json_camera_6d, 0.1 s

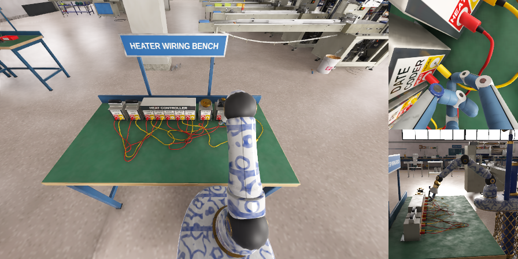R 217 -53 943, -2 28 96, 6 96 -28, 13, tips 0 28 99, 7 0 142, -8 1 142. Base. Head 0 49. Camera 712, 0 -66 -75
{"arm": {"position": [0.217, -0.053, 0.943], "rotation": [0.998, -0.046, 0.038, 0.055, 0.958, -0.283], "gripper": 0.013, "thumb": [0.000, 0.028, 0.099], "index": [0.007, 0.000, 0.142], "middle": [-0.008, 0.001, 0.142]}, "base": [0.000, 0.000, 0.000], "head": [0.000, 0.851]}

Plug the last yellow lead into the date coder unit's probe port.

{"arm": {"position": [0.217, -0.053, 0.944], "rotation": [0.998, -0.046, 0.038, 0.055, 0.958, -0.281], "gripper": 0.000, "thumb": [0.000, 0.028, 0.099], "index": [-0.005, -0.001, 0.135], "middle": [0.004, -0.001, 0.136]}, "base": [0.000, 0.000, 0.000], "head": [0.001, 0.851]}
